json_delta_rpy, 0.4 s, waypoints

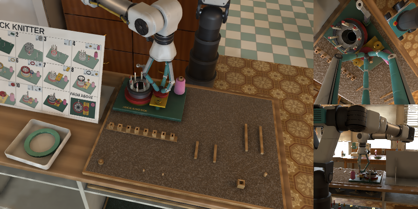R 448 -127 884, 0 1 -100, -35 94 0, 11, tips 0 -11 198, 13 7 199, -9 6 199. Base. Camera 1184 8 1583, -68 -13 -72, -23 97 4

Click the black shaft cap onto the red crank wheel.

{"arm": {"position": {"x": 0.0, "y": 0.1, "z": -4.6}, "rotation": {"roll": -0.6, "pitch": -0.1, "yaw": 0.1}, "grip": 0.00, "thumb": {"thumb_x": 0.0, "thumb_y": 12.8, "thumb_z": -4.8}, "index": {"index_x": -20.0, "index_y": -11.0, "index_z": -8.5}, "middle": {"middle_x": 17.4, "middle_y": -8.8, "middle_z": -7.0}}, "base": {"forward": -0.1, "left": -0.2, "turn_left": 0.0}}
